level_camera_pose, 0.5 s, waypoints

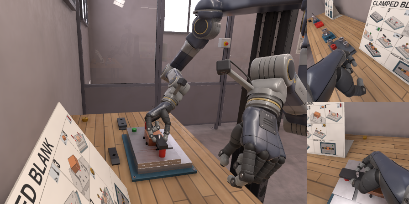R 28 300 623, 14 76 -64, -97 0 -22, 12, tips 16 28 124, 16 64 125, 7 45 63, -10 43 56, -22 41 51. L 138 226 321, -42 91 4, 9 0 100, 22, tips 17 -21 106, 17 -72 108, 6 -44 74, -10 -41 66, -21 -39 59. Base. Camera 1212, 1 27 96, 100 -3 0
R507575406514576436403500478012t500500500i500500500m500500500r500500500l500500500 L535557330458591504509500600022t500500500i500500500m500500500r500500500l500500500 B500500500

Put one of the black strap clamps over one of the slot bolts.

R507575406514576437403499478018t500495500i500505500l501499501 L535556330459591504509500600022l500499499
